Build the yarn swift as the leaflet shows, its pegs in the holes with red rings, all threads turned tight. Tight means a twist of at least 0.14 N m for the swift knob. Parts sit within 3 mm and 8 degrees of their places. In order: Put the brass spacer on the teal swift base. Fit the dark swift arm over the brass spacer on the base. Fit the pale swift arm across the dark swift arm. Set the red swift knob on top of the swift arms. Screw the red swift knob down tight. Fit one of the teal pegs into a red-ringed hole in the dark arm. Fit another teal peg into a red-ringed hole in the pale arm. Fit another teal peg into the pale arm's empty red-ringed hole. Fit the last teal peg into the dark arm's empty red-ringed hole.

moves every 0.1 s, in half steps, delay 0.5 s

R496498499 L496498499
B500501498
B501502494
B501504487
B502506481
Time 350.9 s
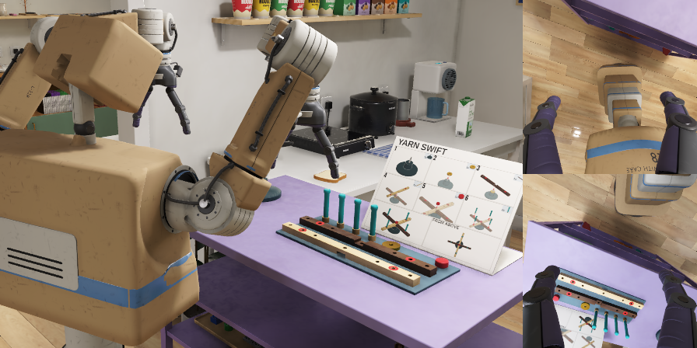C518 R521598563500600500410500543126t500426646i500574647e515532507 L437587611500600500590500457126t500575646i500426647e390533569

B502509474
B503510468
B504512461
B504514456
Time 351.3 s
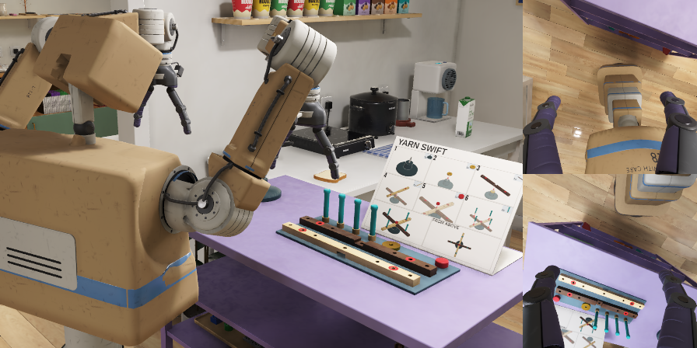C518 R522599562500600500411500545126t500426646i500574647e515532506 L438587611500600500589500455126t500575646i500426647e391533570

B505516450
B506518445
B506520439
B506521435
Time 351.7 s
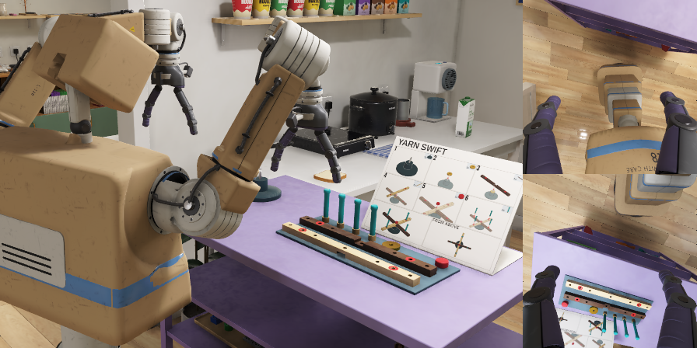C518 R523599554500600500416500554126t500426646i500574647e511532500 L445587611500600500584500446126t500575646i500426647e393533575

R496496499 B507522432
B508524426
B508524424
B509525421
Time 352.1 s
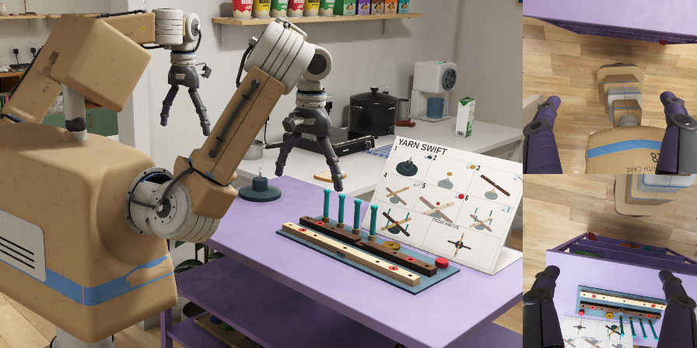C518 R523599543500600500425500566126t500426646i500574647e502532491 L454587611499600500575500434126t500575646i500426647e398533583

L496498499 B509526418
B509527416
B509527416
B509527415
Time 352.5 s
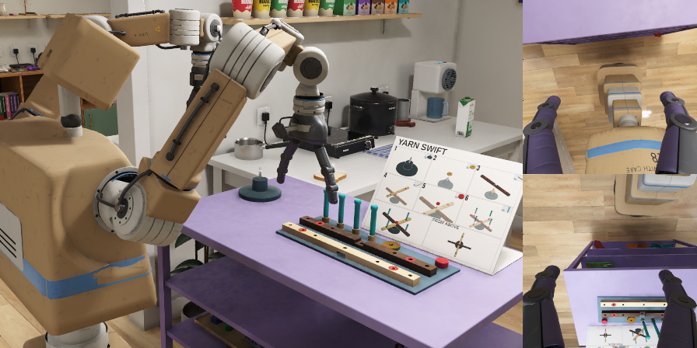C518 R520598527500600500440500580126t500426646i500574647e489532480 L467587608499600500559500420126t500575646i500426647e407533593

B510527414
B510528413
B509527415
B509528413
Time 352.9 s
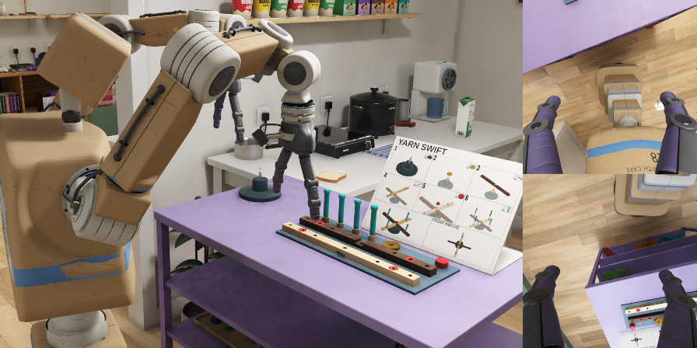C518 R511598507500600500465500594126t500426646i500574647e471532472 L483587600499600500535500406126t500575646i500426647e419533601

B509527416
B509526418
B509525421
B508524425
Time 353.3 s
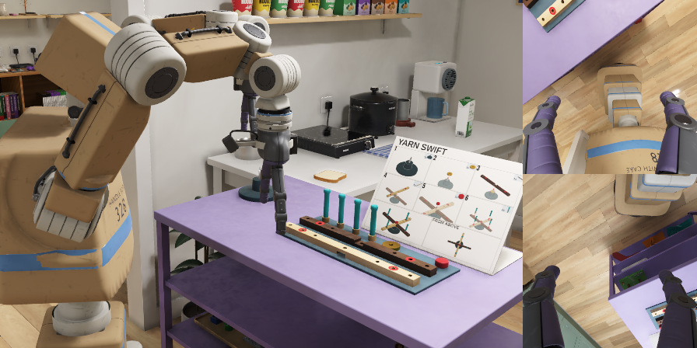C518 R499598492500600500490500600126t500426646i500574647e451532468 L496588589499600500510500400126t500575646i500426647e434533606

B508524427
B507522430
B507521434
B506520440
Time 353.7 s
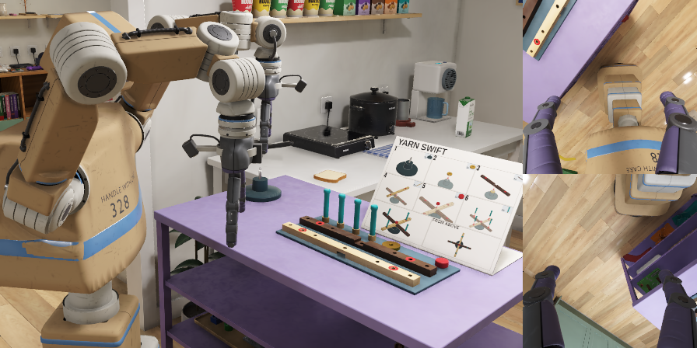C518 R484598481500600500514500599126t500426646i500574647e431532470 L504587576500600500486500401126t500575646i500426647e449533608

B506518444
B505516450
B504514456
B504512462
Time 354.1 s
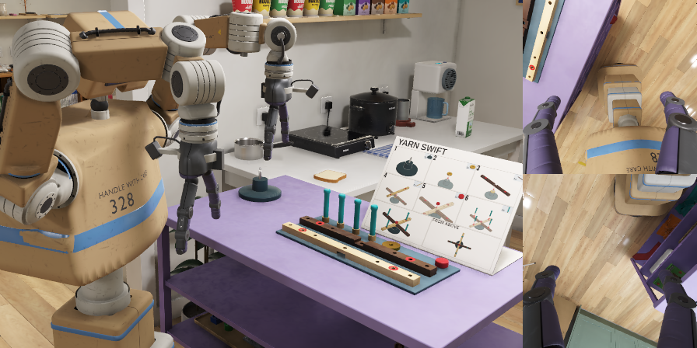C518 R470598475500600500534500594126t500426646i500574647e415532475 L509587564500600501466500406126t500575646i500426647e461533606

B504511466
B503509473
B502507479
B501504486
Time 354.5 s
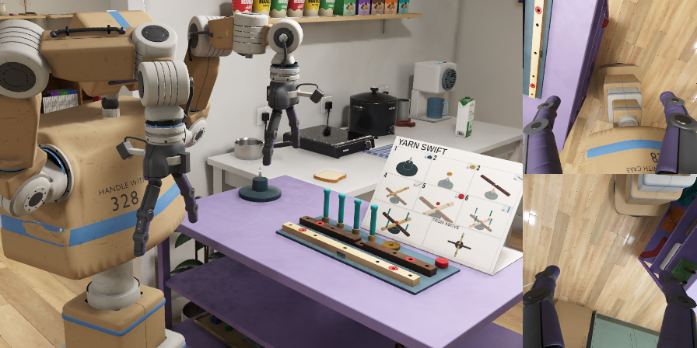C518 R460598473500600500546500589126t500426646i500574647e405532480 L510588555500600501454500411126t500575646i500426647e470533603

B500502492
hold
hold
hold
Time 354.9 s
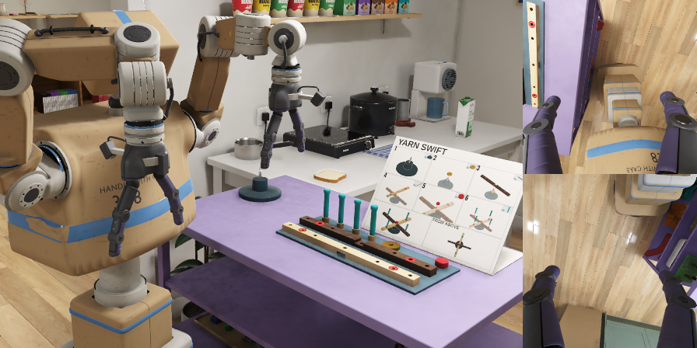C518 R454598472500600500553500585126t500426646i500574647e399532484 L511587550500600501447500415126t500575646i500426647e475533601

hold
L497500503
L493502502499498502500
L489506501500494506500
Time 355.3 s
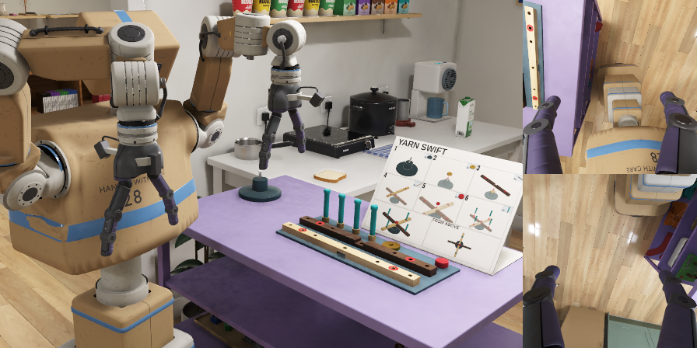C518 R453598471500600500555500584126t500426646i500574647e398532485 L511587549500600500445500416126t500575646i500426647e475533601

L484510500502492509500
L478514498503490511500e512506495
L472516496504488514500e515506498
L466518497503484518500
L459520497505482520500
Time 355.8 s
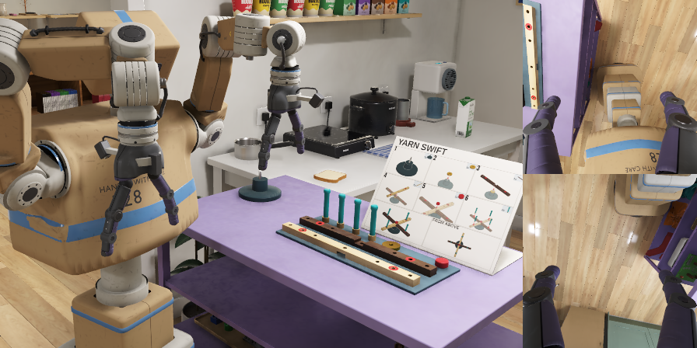C518 R453598471500600500555500584126t500426646i500574647e398532485 L509588549498600501447499415126t500575646i500426647e476533601

L455522498509480521500e523514492
L449522498512478524500e524514494
L442520500513474527500e528516495
L439516502517474528500e529516493
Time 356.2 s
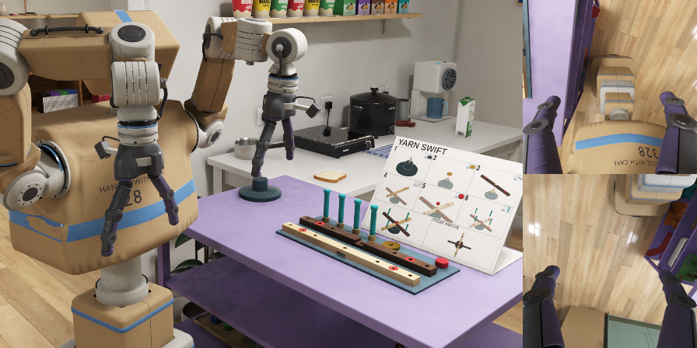C518 R453598471500600500555500584126t500426646i500574647e398532485 L503592547488599503455497411126t500575646i500426647e478534600

L437512503522474527500e531518494
L432508506525472528500e533520495
L428502511527472528500e535524495
L427494515534472528500e535524495
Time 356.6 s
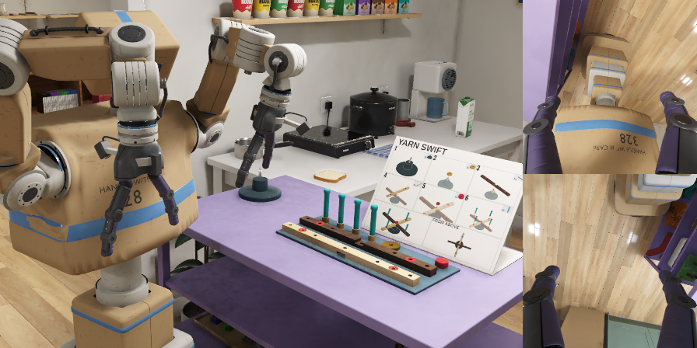C518 R453598471500600500555500584126t500426646i500574647e398532485 L492597546470595508471499404126t500575646i500426647e483536600

L431486518538474527500e537526496
L431478522542474526500e538530496
L434470529545476525500e540532497
L441462533548480522500e540534497
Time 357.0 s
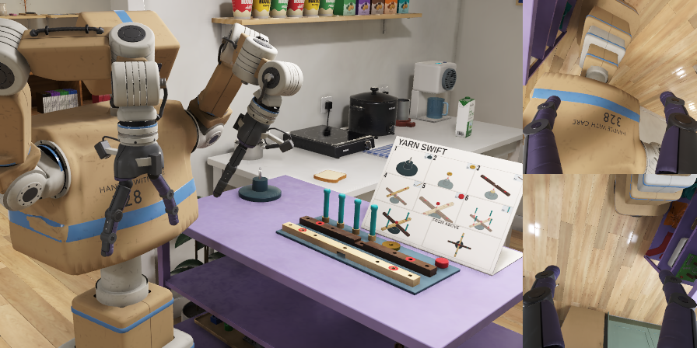C518 R453598471500600500555500584126t500426646i500574647e398532485 L477599547450585516490513401126t500575646i500426647e489540599

L448456537553484519500e540536499
L457452542554488515500e540540499
L466444547555490511500e541540503
L478440550557494505500e538542504
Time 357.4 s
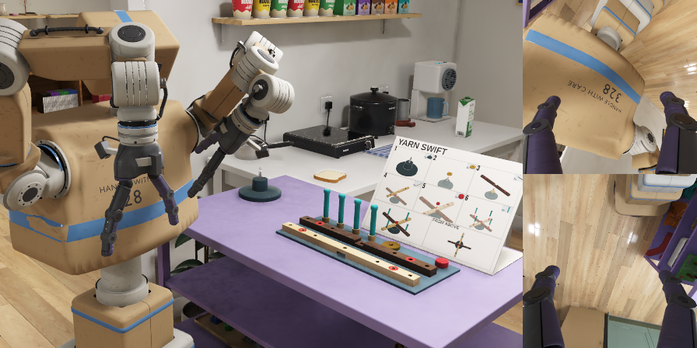C518 R453598471500600500555500584126t500426646i500574647e398532485 L460593552430564530503546411126t500575646i500426647e497545599

L489440553556498501500e538544504
L503440557555502497500e538548506
L506424568541502488500e530522521
L487384600508498473500e510460561
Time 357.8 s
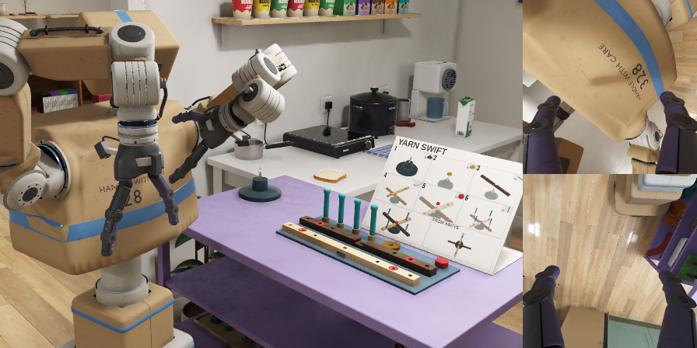C518 R453598471500600500555500584126t500426646i500574647e398532485 L452584560422545544505574432126t500575646i500426647e505552599

L456360643475494456500
L430378678457492446500
L417418693449494444500
L430472649432530469500e452438597
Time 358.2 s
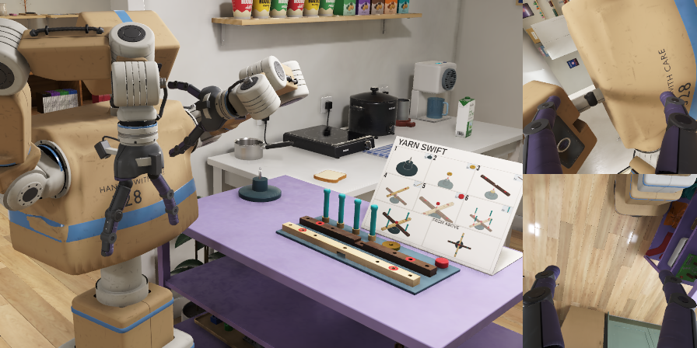C518 R453598471500600500555500584126t500426646i500574647e398532485 L452566575424531557511593464126t500575646i500426647e513560602

L449508586417588500500e468468539
L463522542414632520500e482486499
L467522528421646524500e485492486
L466522534425650523500e485492486
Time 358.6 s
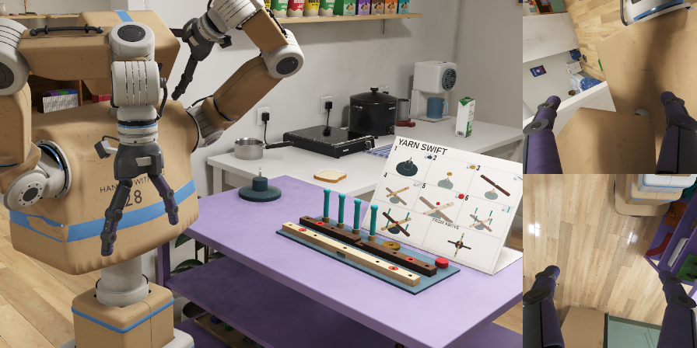C518 R452598472500600500555500584126t500426646i500574647e398532485 L440546606439569540542570442126t500575646i500426647e506539627

L466522538434648521500e487492486
L472522542440650521500e489494487
L476524543447654520500e489494489
L479524544453648518500e489496489
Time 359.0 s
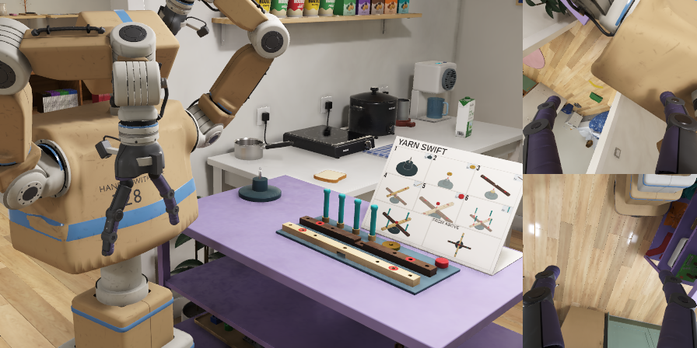C518 R453599471500600500555500584126t500426646i500574647e399532485 L432551620464589529457512410126t500575646i500426647e500534632

L483522545458646515500e489496489
L488522544465644513500e489496489
L492524545468642510500
L495524546473640509500
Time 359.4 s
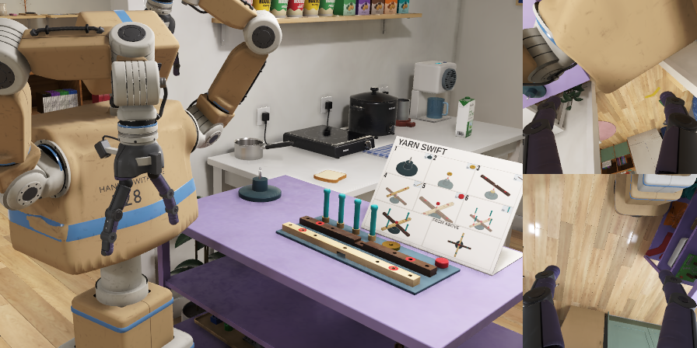C518 R453598472500600500555500584126t500426646i500574647e398532485 L427556627478595521403480488126t500575646i500426647e497532629

L500524546478634506500
L505524543480630505500
L507522541482624503500e492496492
L510520538487618501500e493498490
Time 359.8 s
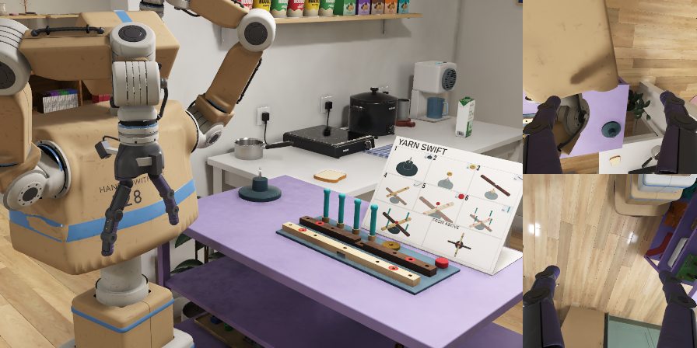C518 R453598472500600500555500584126t500426646i500574647e399532485 L424561636487598511448483584126t500575646i500426647e493530628

L513520535490612499500e493498488
L516520533490606499500e491498487
L516518531492600500500e491500489
L515516527494592498500e491498489
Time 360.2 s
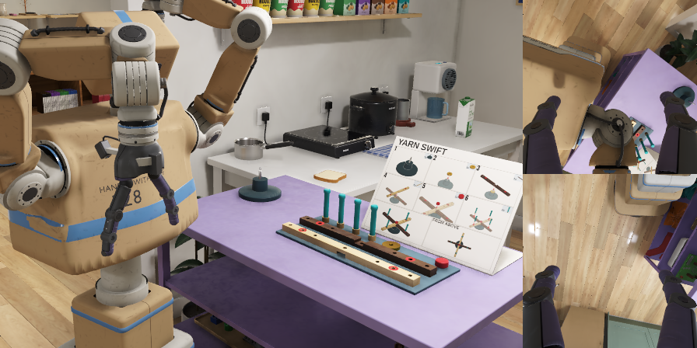C518 R453598472500600500555500584126t500426646i500574647e399532485 L426567645491599505541499591126t500575646i500426647e491529626

L516516523495586496500e493498490
L517514521495578496500e493498490
L516512517497568497500e493498490
L517510515497562495500e492498492
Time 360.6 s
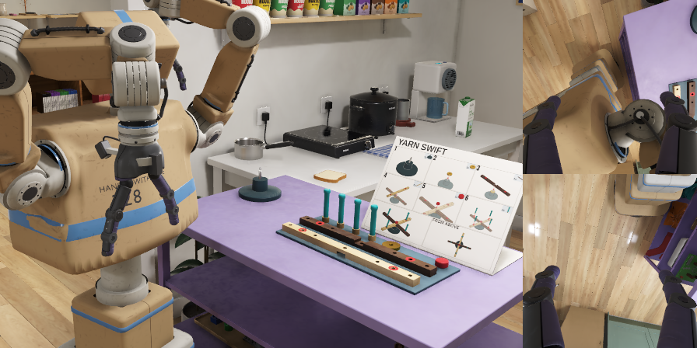C518 R453598472500600500555500584126t500426646i500574647e399532485 L429571652494600502594505535126t500575646i500426647e489528625

L515508513499554496500e494498492
L511508511499546498500e496500493
L508506508499538498500e498502493
L506504508499528498500e496500493
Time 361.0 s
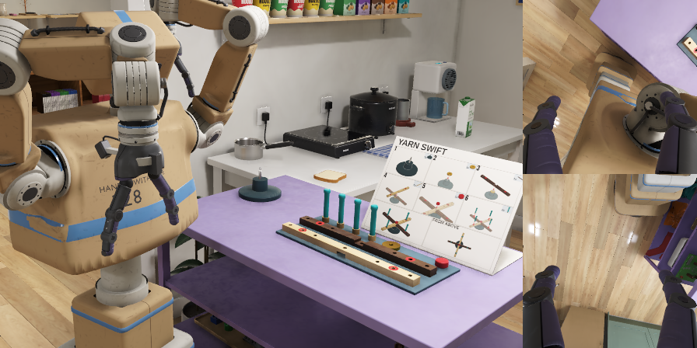C518 R453598472500600500555500584126t500426646i500574647e399532485 L434575657497600501596503471126t500575646i500426647e487528624

L505502505501518498500e497498495
L501502502501510498500
L499500502
L499498502500502500500
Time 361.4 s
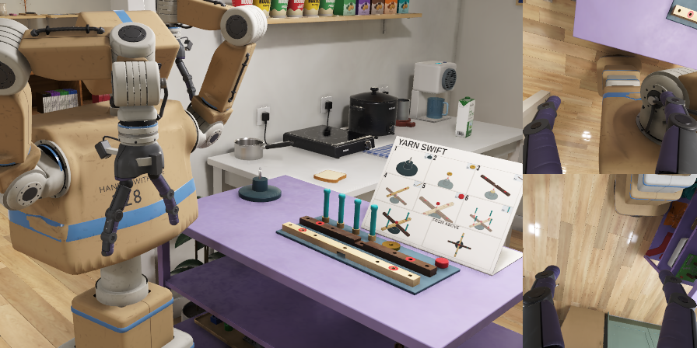C518 R453598472500600500555500584126t500426646i500574647e399532485 L437576659499600500583501444126t500575646i500426647e486528623

hold
L498498501
hold
hold
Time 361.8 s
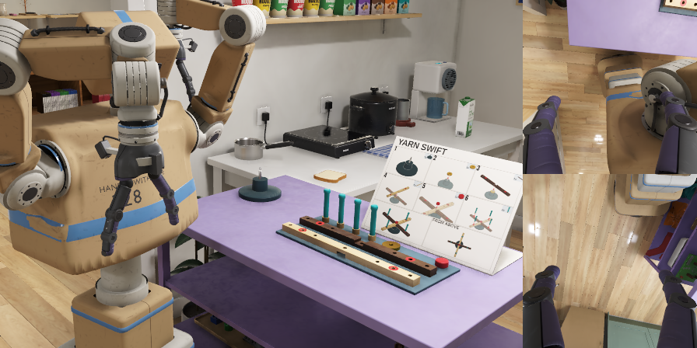C518 R453598472500600500555500584126t500426646i500574647e399532485 L438577659500600500577500437126t500575646i500426647e486527623

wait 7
L523500508497498503500t500496500i500505500
L549502518493496504500t500488500i500512500
L575512521490494506500t500488500i500512500
L590524521490492507500t500490500i500511500
L597534517492492508500t500493500i500511500
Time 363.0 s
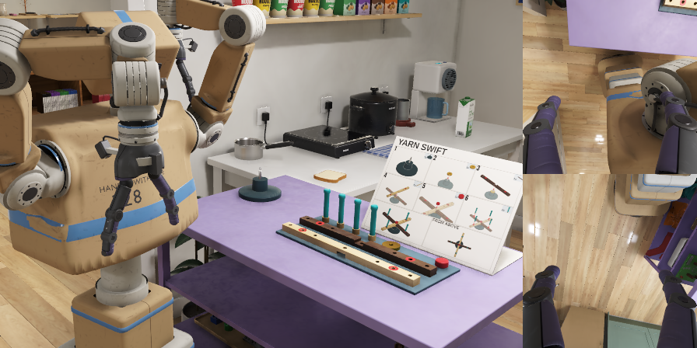C518 R453598472500600500555500584126t500426646i500574647e399532485 L438577659500600500577500436126t500575646i500426647e486527623

L596538514493494504500t500495500i500511500e454492485
L594542512493494502500t500495500i500511500e481486517
L597544508493492502500t500494499i500511498e499486533
L598546505494492500500t500493500i500511494e508492531
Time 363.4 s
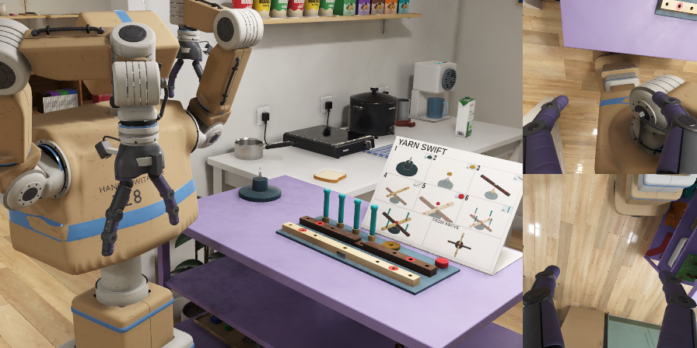C518 R453598472500600500555500584126t500426646i500574647e399532485 L452580663494600493579500439106t500562646i500439647e481529611

L597546502494494498500t500492500i500512490
L594546499497494497500t500492499i500506493
L592546497499494498500t500492496i500503494e525500528
L593548493499494498500t500492493e530504527
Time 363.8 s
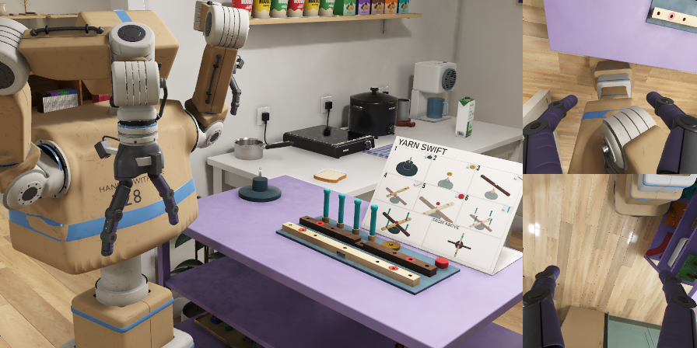C518 R453598472500600500555500584126t500426646i500574647e398532485 L476590665489598487583502444082t500553646i500454646e477527613

L592548490499494496500t500494493e539508525
L594550489t500495493e546514521
L593550488501496496500t500497500i500505499
L592552484504494495500t500501501i500500501
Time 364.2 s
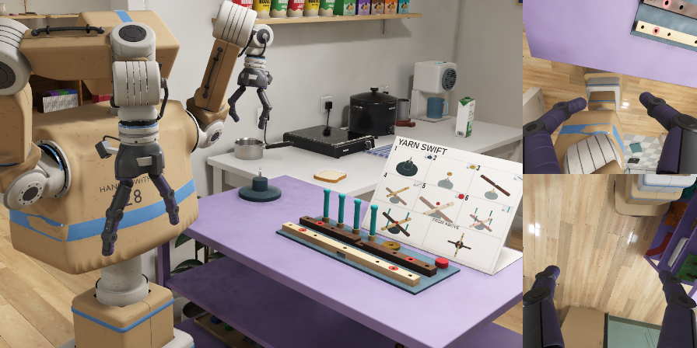C518 R453598472500600500555500584126t500426646i500574647e398532485 L493599664488598484585502447064t500544645i500463638e483527620

L590552482504494493500t500499499i500501500
L586552480504496493500t500500498i500498500
L587552477506496493500t500499497i500499500
L587552477508496492500
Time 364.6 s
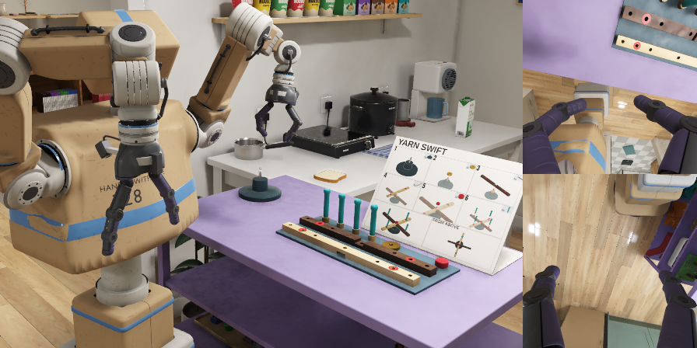C518 R453598472500600500555500584126t500426646i500574647e398532485 L513610662488598484586502449056t500537637i500464635e492530625

L589554473508496492500
L585554472509496490500
L583554469511496491500
L582554467513498491500
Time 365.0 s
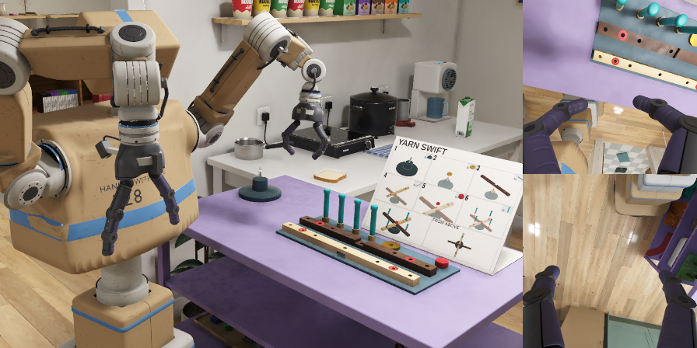C518 R453598472500600500555500584126t500426646i500574647e398532485 L535623657492599488588502452055t500537636i500465636e502536625

L582556465513498489500
L581556462516498488500
L579556462516498488500
L578556459516498488500
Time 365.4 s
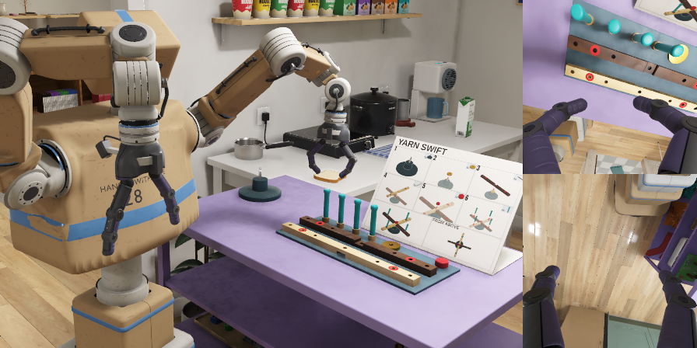C518 R453598472500600500555500584126t500426646i500574647e398532485 L551633652495600494589501454056t500536635i500464636e512545623

L576558457518498488500
L570558457520500487500
L565558460520500487500
L550552468516500488500
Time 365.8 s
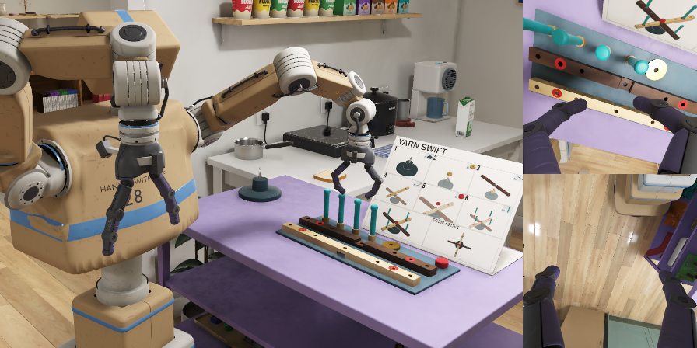C518 R453598472500600500555500584126t500426646i500574647e398532485 L570648643502600506590501456056t500536635i500464636e519557618

L533540480511500491500
L515520490506500493500
L505504497
hold
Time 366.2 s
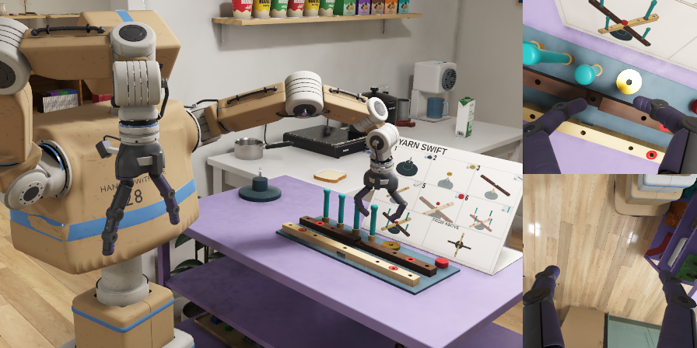C518 R453598472500600500555500584126t500426646i500574647e398532485 L585661635508598520590501457056t500536635i500464636e524571613

hold
hold
hold
L496496501
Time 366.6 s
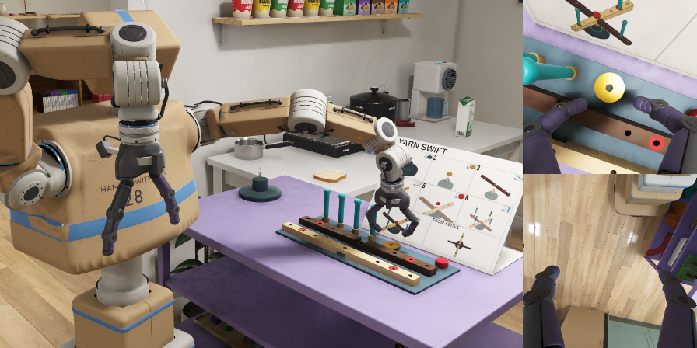C518 R453598472500600500555500584126t500426646i500574647e398532485 L589665633511596524590500457056t500536635i500464636e525578612

L494494500
hold
L496494501
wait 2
L500520508502500501500
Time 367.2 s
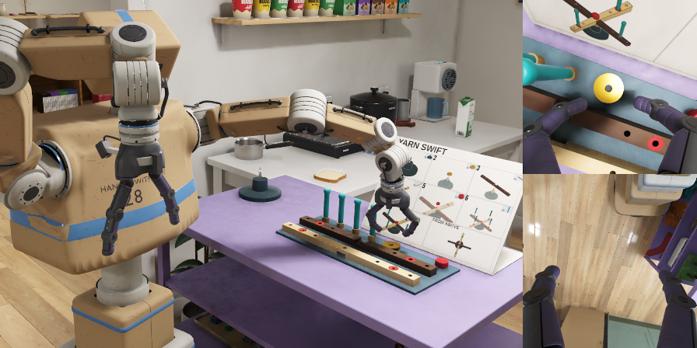C518 R453598472500600500555500584126t500426646i500574647e398532485 L589665633512596524590500457056t500536635i500464636e525578612

L502542515
L502546515
L501538511
L500530508
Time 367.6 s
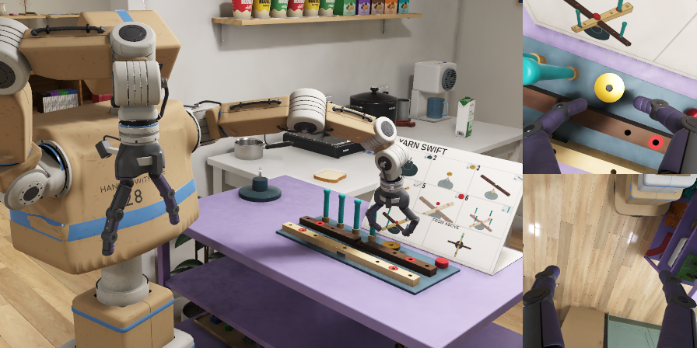C518 R453598472500600500555500584126t500426646i500574647e398532485 L588665633512596524590500457056t500536635i500464636e525577612

L498520506t500498498i500502497
L499512504t500498500i500503500
L497510503t500494500i500510498
Lt500489498i500516495
